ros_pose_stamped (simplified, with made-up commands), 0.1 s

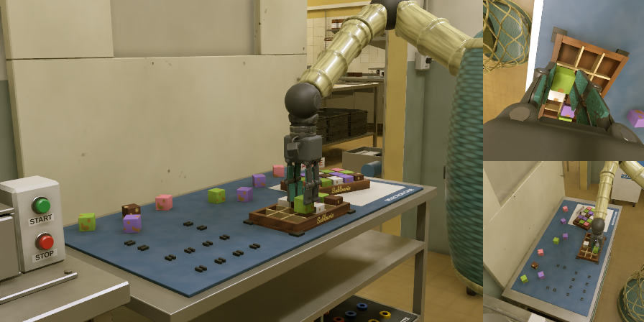R 542 -23 89, 0 0 -100, 99 -16 0, 36. Camera -27 1115 427, 54 -82 -19, -84 -55 -2
pose: {position: {x: 0.5419, y: -0.0231, z: 0.0893}, orientation: {x: 0.763, y: 0.646, z: -0.001, w: 0.001}}
gripper: {position: 0.0360}

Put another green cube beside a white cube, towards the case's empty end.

pose: {position: {x: 0.5416, y: -0.0238, z: 0.0679}, orientation: {x: 0.763, y: 0.646, z: -0.001, w: 0.001}}
gripper: {position: 0.0351}
